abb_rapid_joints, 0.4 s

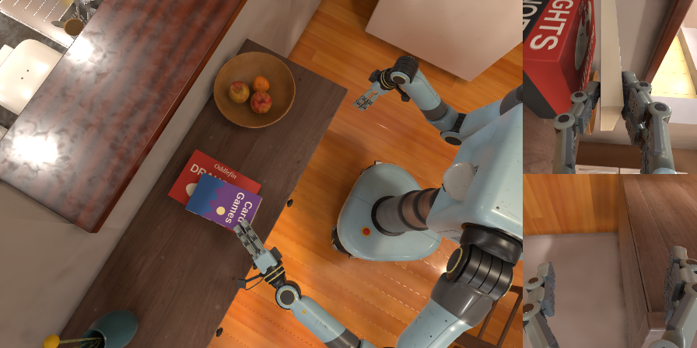R joints 7 0 124 0 -111 0, 420 -242 754, 26 0 -97, 0 100 0, 104. L joints -6 60 102 -23 15 -8, 560 407 935, 90 -43 -4, 4 0 100, 22. Torso joints 356. Camera 485 416 1934, 10 -17 -98, -87 -49 0
T_ROB_R: MoveAbsJ [6.9,0.3,123.5,0.3,-110.6,0.3], vmax, fine, tool0;
T_ROB_R: g_MoveTo 104.0;
T_ROB_L: MoveAbsJ [-6.0,60.2,102.5,-23.1,14.8,-7.8], vmax, fine, tool0;
T_ROB_L: g_MoveTo 21.6;
Set_torso [355.9];

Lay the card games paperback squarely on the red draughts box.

T_ROB_R: MoveAbsJ [6.9,0.3,123.5,0.4,-110.6,0.3], vmax, fine, tool0;
T_ROB_L: MoveAbsJ [-4.5,55.8,97.7,-24.5,26.1,-11.3], vmax, fine, tool0;
T_ROB_L: g_MoveTo 0.4;
